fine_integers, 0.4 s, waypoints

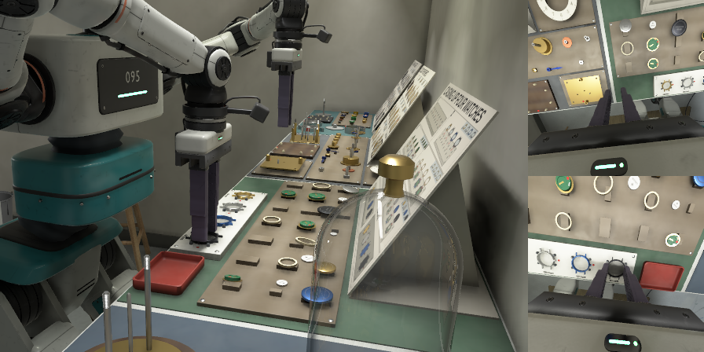R 360 -136 27, 0 -1 -100, 8 -100 1, 35. L 370 291 143, 0 0 -100, 8 -100 0, 23. Base. Camera 675 -837 332, -29 92 -27, 95 31 4
35969,-13585,2660,31335,1187,18,3539,37029,29109,14289,31388,1267,73,2340,0,0,0

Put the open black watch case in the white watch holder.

35985,-13563,1172,31336,1187,7,3539,37029,29110,14288,31389,1267,70,2340,14,-8,-1
